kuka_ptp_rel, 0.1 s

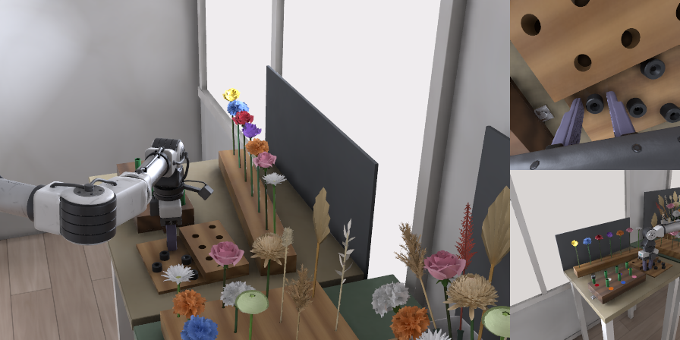R joints 36 90 -98 108 87 -82 72, 696 150 22, 0 1 -100, 1 -100 -1, 32. Torso joints 658. Camera 679 -1294 927, 13 88 -45, 99 -14 1

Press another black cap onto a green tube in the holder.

GRIP(0.2)
